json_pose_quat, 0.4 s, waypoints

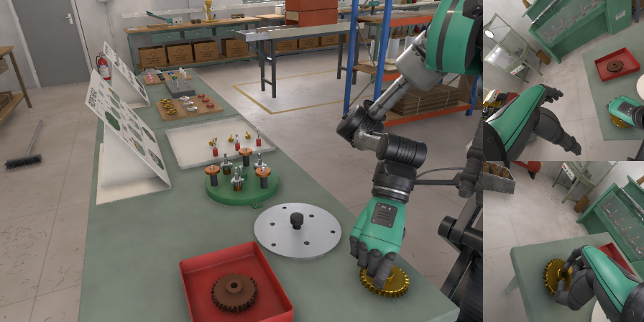R 454 -107 8, 1 1 -100, 95 31 1, 12, tips 17 27 107, 18 64 108, 6 43 67, -10 41 59, -21 40 53. L 460 1 264, 0 0 -100, -100 0 0, 96, tips 15 12 123, 21 -106 124, 4 -106 125, -13 -107 122, -28 -104 102. Camera 891 87 468, -54 -71 -46, -77 63 -6
{"right": {"position": [0.454, -0.107, 0.008], "rotation": [0.000, 0.588, 0.809, 0.004], "gripper": 0.012, "thumb": [0.017, 0.027, 0.107], "index": [0.018, 0.064, 0.108], "middle": [0.006, 0.043, 0.067], "ring": [-0.010, 0.041, 0.059], "little": [-0.021, 0.040, 0.053]}, "left": {"position": [0.460, 0.001, 0.264], "rotation": [0.000, -0.707, 0.707, 0.000], "gripper": 0.096, "thumb": [0.015, 0.012, 0.123], "index": [0.021, -0.106, 0.124], "middle": [0.004, -0.106, 0.125], "ring": [-0.013, -0.107, 0.122], "little": [-0.028, -0.104, 0.102]}}

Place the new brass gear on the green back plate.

{"right": {"position": [0.454, -0.107, 0.023], "rotation": [-0.001, 0.588, 0.809, 0.003], "gripper": 0.000, "thumb": [0.019, 0.046, 0.098], "index": [0.022, 0.043, 0.095], "middle": [0.006, 0.044, 0.063], "ring": [-0.010, 0.042, 0.056], "little": [-0.021, 0.042, 0.051]}, "left": {"position": [0.461, 0.001, 0.264]}}
